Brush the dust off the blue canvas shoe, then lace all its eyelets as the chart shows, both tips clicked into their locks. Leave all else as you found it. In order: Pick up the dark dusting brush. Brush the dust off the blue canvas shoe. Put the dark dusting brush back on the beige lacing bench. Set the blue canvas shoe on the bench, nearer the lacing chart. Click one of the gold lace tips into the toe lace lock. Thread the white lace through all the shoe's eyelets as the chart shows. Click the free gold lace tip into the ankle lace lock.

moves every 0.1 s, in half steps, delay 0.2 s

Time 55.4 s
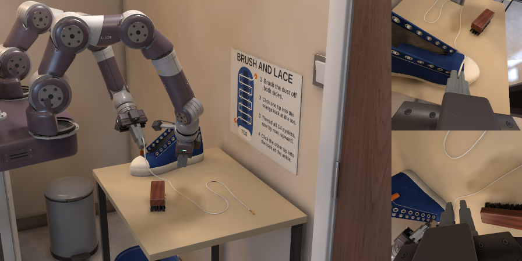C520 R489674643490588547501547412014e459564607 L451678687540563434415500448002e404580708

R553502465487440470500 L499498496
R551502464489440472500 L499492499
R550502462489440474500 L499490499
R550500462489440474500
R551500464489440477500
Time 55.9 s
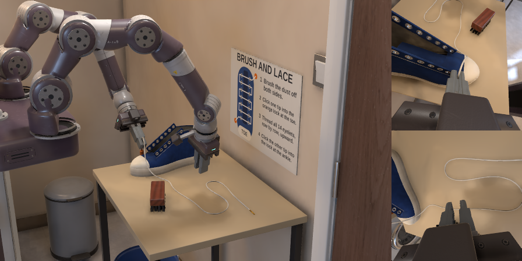C520 R503675634492594533559531425014e463567605 L451678687540564435415500448002e404579707

R551502464487438479500
R551502464486438480500
R550502465486438483500
R551502464486436486500
R551502464486436486500
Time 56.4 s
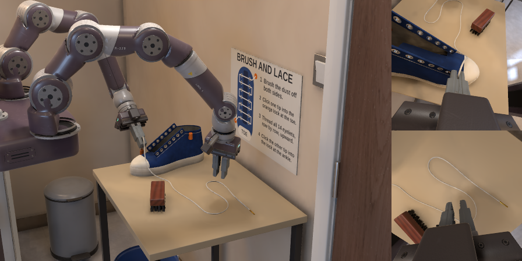C520 R517676624496598519594510469014e468572603 L451677687540564435415500448002e404578707

R551502464486436489500
R550504462485438490500
R546510464486442491500
R540518469489452494500e524534499 Le500502500
R527534473493472496500
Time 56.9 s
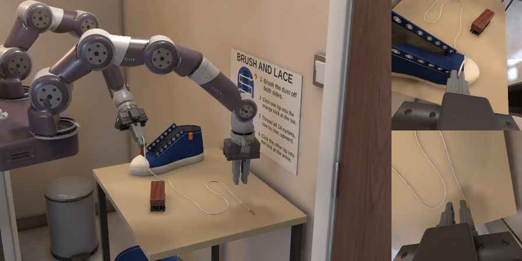C520 R531677614498600504596500526014e474580603 L451677687540564435415500448002e404578707

R516546479497490497500
R506532486
R501510496
hold
hold
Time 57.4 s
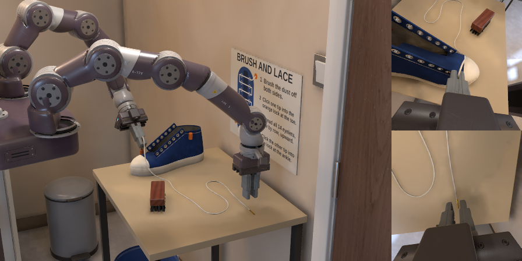C520 R537686608499600500590500543014e479590601 L451677687540564435415500448002e404578707

hold
hold
R504508484
R510520470500502500500
R512528463
R512528466500502497500 L499498499
